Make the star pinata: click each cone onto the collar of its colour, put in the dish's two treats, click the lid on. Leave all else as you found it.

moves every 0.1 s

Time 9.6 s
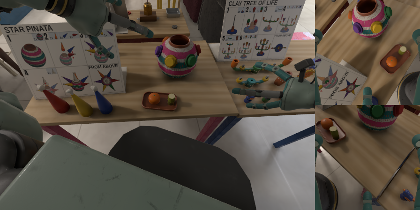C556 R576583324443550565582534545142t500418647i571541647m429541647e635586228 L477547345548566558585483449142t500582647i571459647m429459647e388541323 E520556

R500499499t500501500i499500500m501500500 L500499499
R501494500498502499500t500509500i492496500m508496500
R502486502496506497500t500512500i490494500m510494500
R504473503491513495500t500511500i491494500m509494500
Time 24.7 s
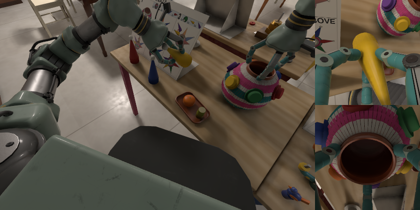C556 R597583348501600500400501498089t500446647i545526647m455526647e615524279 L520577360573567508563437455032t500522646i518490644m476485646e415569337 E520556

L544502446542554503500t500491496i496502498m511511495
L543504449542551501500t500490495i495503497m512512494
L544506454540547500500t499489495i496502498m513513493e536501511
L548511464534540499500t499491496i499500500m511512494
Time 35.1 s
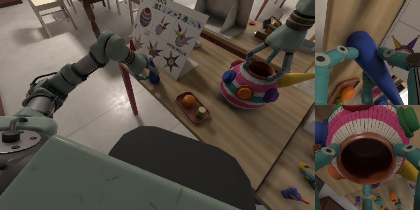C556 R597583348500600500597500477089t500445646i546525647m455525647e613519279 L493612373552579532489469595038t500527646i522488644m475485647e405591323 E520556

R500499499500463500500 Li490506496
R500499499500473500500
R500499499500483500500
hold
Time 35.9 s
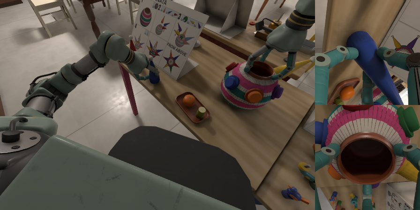C556 R597583348500600500600500506089t500445646i546525647m455525647e612519279 L493612373552579532489469595038t500526646i522487645m475485647e405591323 E520556

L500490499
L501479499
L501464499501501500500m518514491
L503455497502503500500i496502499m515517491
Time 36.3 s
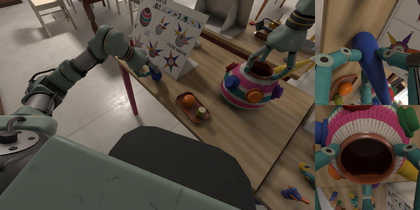C556 R597583348500600499600500506089t500445646i546525647m455525647e613519279 L493606373552579532489469595031t500525646i516490643m478484646e405588324 E520556

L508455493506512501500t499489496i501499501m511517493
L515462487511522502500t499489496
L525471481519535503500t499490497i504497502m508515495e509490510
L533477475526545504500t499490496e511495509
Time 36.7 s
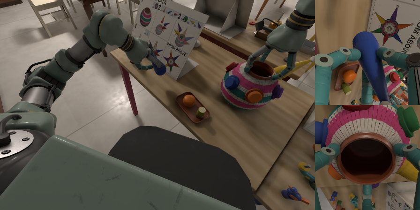C556 R597583348500600499600500506089t500445646i546525647m455525647e613519279 L498595370558577528512458590033t500526646i519489645m478486646e406582328 E520556

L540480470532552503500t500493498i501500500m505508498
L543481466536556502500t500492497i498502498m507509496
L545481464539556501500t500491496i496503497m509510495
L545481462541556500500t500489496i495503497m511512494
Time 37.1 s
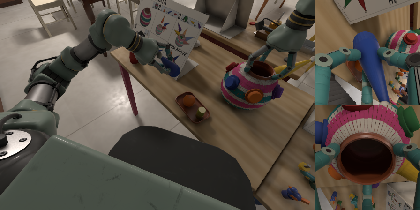C556 R597583348500600499600500506089t500445646i546525647m455525647e612519279 L511589360570569519555432549032t500526646i517490643m478486646e410581331 E520556

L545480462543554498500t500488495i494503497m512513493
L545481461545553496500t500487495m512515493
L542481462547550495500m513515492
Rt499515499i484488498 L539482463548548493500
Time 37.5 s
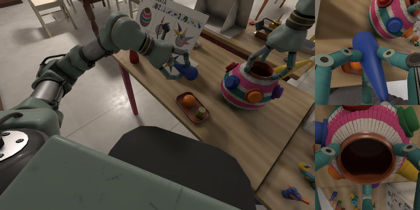C556 R597583348500600499600500506089t500445646i546525647m455525647e612519279 L524583348579561508561423480030t500526646i516491642m478486646e415580334 E520556

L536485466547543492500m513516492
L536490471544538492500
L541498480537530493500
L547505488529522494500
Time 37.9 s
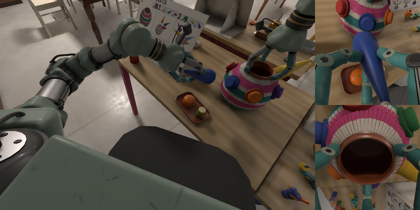C556 R597583348500600500600500507089t500445646i546526647m455525647e612519279 L536581340585552501537440429030t500526646i515491642m478486646e421580336 E520556

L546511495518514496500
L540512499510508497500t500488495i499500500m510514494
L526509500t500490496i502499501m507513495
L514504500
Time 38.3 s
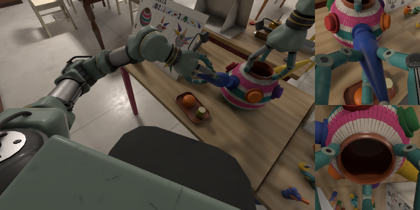C556 R597583348500600500600500507089t500445646i545526647m455525647e612519279 L548584340587549499528448419031t500526646i516490643m477486646e431582338 E520556

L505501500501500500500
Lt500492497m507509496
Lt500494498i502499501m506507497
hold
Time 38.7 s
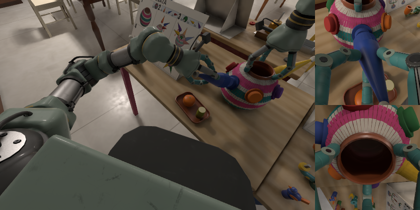C556 R597583348500600500600500507089t500445646i546526647m455525647e612519279 L548584340587549499528448419033t500526646i518490643m476486646e433583338 E520556

Li502499501
hold
hold
L499499499
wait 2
L505501499
L511504500500499501500
L515506501
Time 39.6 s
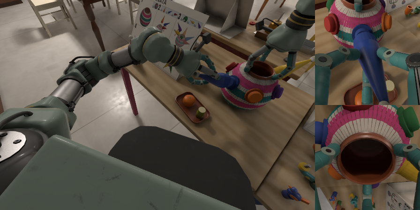C556 R597583348500600500600500507089t500445646i546526647m455525647e612519279 L549585340587549499528449419034t500526646i519489644m476486646e434583338 E520556

L515506502
L514505502
L513505502
L512505501
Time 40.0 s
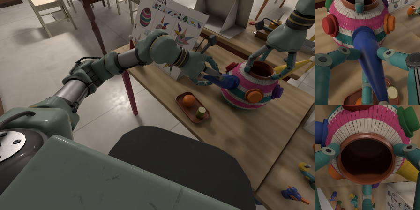C556 R597583348500600500600500507089t500445646i546526647m455525647e612519279 L554587341586550500529449419034t500526646i519489644m476486646e438584339 E520556

L512504501
L511504501
L511504501
L508502501
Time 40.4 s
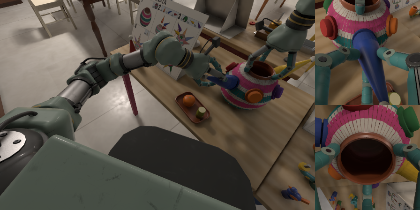C556 R597583348500600500600500507089t500445646i546525647m455525647e612519279 L557589341586550499529449419034t500526646i519489644m476486646e441585339 E520556

hold
L503501500t500492497i498501499m507509497
Lt500491497i497502499m509510496
Lt500490496i495503498m510511495
Lt500489495i494503497m512513494
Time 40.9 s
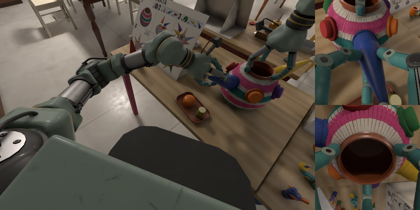C556 R597583348500600500600500507089t500445646i546526647m456525647e613519279 L558589342587550499529449419031t500526645i516491643m477486645e442585339 E520556

Lt500491497i496502498m510509496
L501501499t500497499i499500500m503503499
L499500499t500501500i502499501m499500500
L492496497t500502500i503498501m498499500
L481491495t500503500i504497500m497498500
L464482491t500504500i505497500m496498500
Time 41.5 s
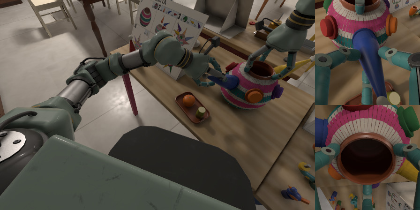C556 R597583348500600499600500507089t500445646i546525647m455525647e612519279 L555588341586550500530449419038t500529645i519489643m474484645e440584339 E520556

L449474488t500512501i514492502m489494501e456489496
L440470486t500520501i522488503m482491501e448486494
R499499499500498500500 L438470485t500517501i520489503m485492501
R499499499500493500500 L447474487
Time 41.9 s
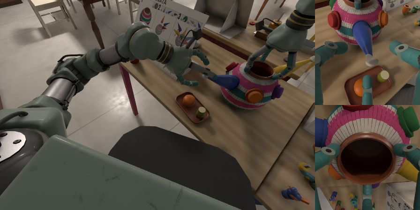C556 R597583348500600500600500507089t500445646i546526647m455525647e612519279 L538580338587550500530449419078t500548647i539477647m458476647e426581338 E520556

R499499499500486500500 L459480490t500504500i506496500
R499499499500474500500 L475487493
R500499498500464500500
R500499498500456500500
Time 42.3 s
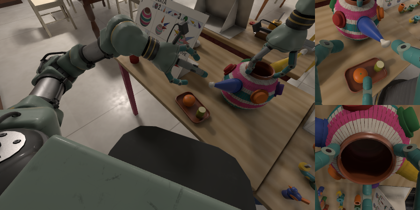C556 R597583348500600500595500532089t500445646i545526647m455525647e612518279 L530576336587550500529449419084t500550647i543475646m457475647e417577335 E520556

R500499498500454500500
R500499498500460500500
R500499499500468500500
R500499499500480500500
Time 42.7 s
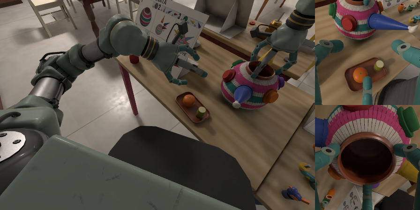C556 R597583348500600500575500566089t500445646i546526647m455525647e612518279 L530576336587550500529449419084t500550647i543475646m456475647e416577335 E520556

hold
R500499499500495500500
hold
hold
hold
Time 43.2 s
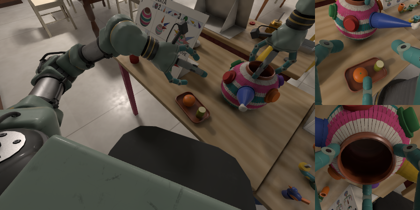C556 R597583348500600500571500570089t500445646i545526647m455525647e612518279 L530576336587550500529449419084t500550647i543475646m456475647e416577335 E520556

L494498506495495502500t500503500i503498500m497498500
L486498515489490503500
L475498528480481505500
L466498539473472506500
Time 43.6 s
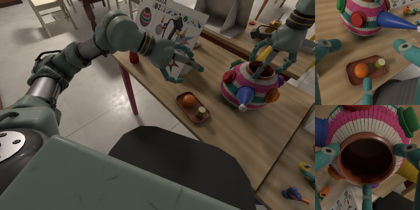C556 R597583348500600500571500570089t500445646i545526647m455525647e612518279 L526576341585553503540441430090t500553647i546473646m454473647e414576335 E520556

L456498549466464507500
Rt499515499i484486497 L448497556462457506500
L442497560460452504500
L439496561460449502500
